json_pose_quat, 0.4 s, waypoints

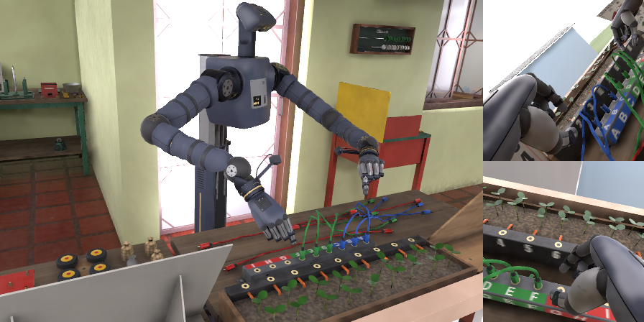R 546 -526 103, 34 35 -87, 80 -60 7, 16, tips 15 25 124, 15 69 125, 6 43 74, -10 41 66, -21 39 60. L 643 -189 155, 30 -57 -77, -18 76 -63, 15, tips 15 -26 124, 15 -68 125, 7 -44 74, -10 -40 66, -22 -39 60. Base. Camera 919 -1349 611, -51 80 -32, 83 55 4
{"right": {"position": [0.546, -0.526, 0.103], "rotation": [0.080, -0.861, -0.440, -0.241], "gripper": 0.016, "thumb": [0.015, 0.025, 0.124], "index": [0.015, 0.069, 0.125], "middle": [0.006, 0.043, 0.074], "ring": [-0.010, 0.041, 0.066], "little": [-0.021, 0.039, 0.060]}, "left": {"position": [0.643, -0.189, 0.155], "rotation": [0.116, -0.136, 0.930, -0.322], "gripper": 0.015, "thumb": [0.015, -0.026, 0.124], "index": [0.015, -0.068, 0.125], "middle": [0.007, -0.044, 0.074], "ring": [-0.010, -0.040, 0.066], "little": [-0.022, -0.039, 0.060]}, "base": [0.000, 0.000, 0.000]}

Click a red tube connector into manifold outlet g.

{"right": {"position": [0.493, -0.567, 0.136], "rotation": [-0.035, -0.869, -0.490, -0.054], "thumb": [0.015, 0.025, 0.125], "index": [0.015, 0.068, 0.125], "middle": [0.006, 0.044, 0.075], "ring": [-0.010, 0.041, 0.065]}, "left": {"middle": [0.006, -0.044, 0.074], "ring": [-0.010, -0.039, 0.066], "little": [-0.021, -0.039, 0.060]}}
